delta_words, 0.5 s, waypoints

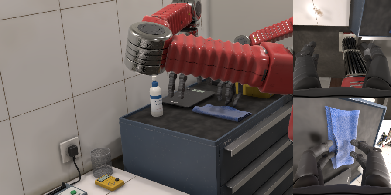R 278 583 1630, -34 84 -43, -55 -55 -63, 43, tips 18 -30 146, 18 30 146, -18 30 146, -18 -30 147. L 102 395 1254, 0 100 0, 66 0 75, 126, tips 18 74 147, 18 -74 147, -18 -74 147, -18 74 147. Camera 629, -3 32 95, 100 8 0

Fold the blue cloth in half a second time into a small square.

R right 4 up 33 away 15 tipaway 12 ccw 18 tipleft 3 close 1t500500500i500501500m500499500r500500500 L right 0 tipaway 0
